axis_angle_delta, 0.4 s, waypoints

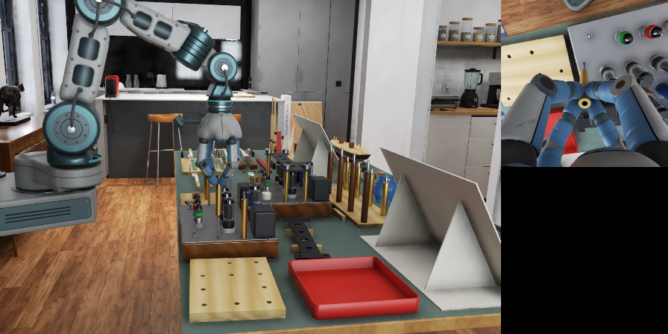R 409 -247 210, 0 0 -100, 99 17 0, 9, tips 0 -14 156, 14 0 157, 0 14 156, -14 0 157. Base. Camera -113 -1197 470, 53 82 -21, 84 -54 2

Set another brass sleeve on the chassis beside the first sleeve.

position: 0.0 -0.1 -6.0; rotation: -0.28 -0.96 -0.05 0.2; gripper: 0.0; thumb: 0.0 1.4 -0.8; index: -2.6 0.0 -1.6; middle: 0.0 -2.4 -1.6; ring: 2.5 0.0 -1.6
base: 0.0 0.0 0.0
